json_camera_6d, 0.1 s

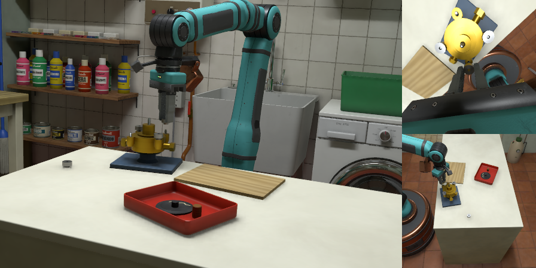R -93 -46 1280, -5 98 21, -58 -20 79, 23. Camera 351, 6 -98 -21
{"arm": {"position": [-0.093, -0.046, 1.280], "rotation": [-0.815, 0.078, -0.574, -0.577, -0.198, 0.793], "gripper": 0.023}}

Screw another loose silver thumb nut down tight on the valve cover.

{"arm": {"position": [-0.093, -0.039, 1.281], "rotation": [-0.706, 0.109, -0.700, -0.706, -0.184, 0.684], "gripper": 0.000}}
